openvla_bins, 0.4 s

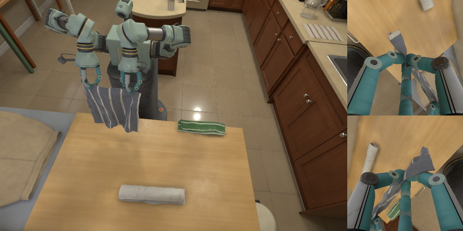R -368 -130 819, -10 87 48, 3 -48 88, 0, tips 0 -9 144, 5 4 143, -6 5 143. L -193 -111 823, -10 87 48, -4 48 -88, 1, tips 0 9 144, 8 -2 143, -8 -1 144. Base. Camera 1848, 7 -57 -82

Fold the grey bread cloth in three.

119 103 167 161 132 128 26 128 128 128 128 128 128 128 128 128 120 104 167 160 130 128 29 128 128 128 128 128 128 128 128 128 128 128 128
